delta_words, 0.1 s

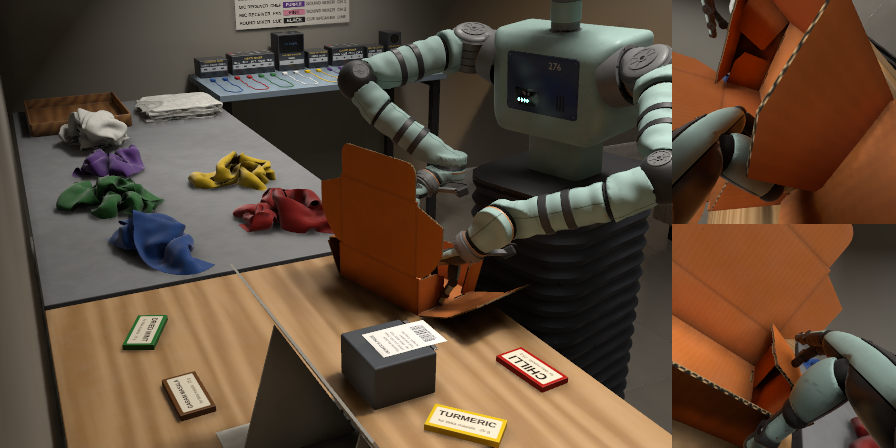R 116 612 1521, -34 88 -33, -81 -45 -38, 81, tips 9 -10 103, 21 112 91, 3 87 103. L 177 670 1304, -27 94 -22, 75 5 -66, 0, tips 12 -22 104, 17 -32 101, 4 -33 102. Base. Camera 686, -1 37 93, 100 2 0

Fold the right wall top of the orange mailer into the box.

R left 1 near 1t500500500i500502498m500493504 L down 2 tipaway 0t506473490i498511493m502513489 B500500500
